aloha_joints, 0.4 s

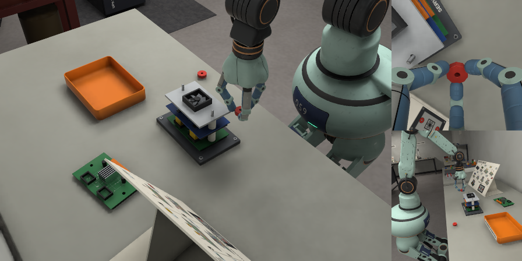R joints -13 1 123 -4 45 -109, 340 80 127, 1 0 -100, -57 82 -1, 23, tips 0 -19 146, 18 9 146, -17 9 146. Torso joints 212. Base. Camera 751 629 732, -34 -63 -70, -88 48 0
[-0.231, 0.026, 2.154, -0.065, 0.783, -1.908, 0.16, 0.000, -0.019, 0.146, 0.018, 0.009, 0.146, -0.017, 0.009, 0.146, 0.212, 0.000, 0.000, 0.000]

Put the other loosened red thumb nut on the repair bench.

[-0.324, 0.014, 2.263, -0.084, 0.694, -0.990, 0.05, -0.001, -0.009, 0.142, 0.008, 0.002, 0.141, -0.007, 0.002, 0.141, 0.212, 0.000, 0.000, 0.000]
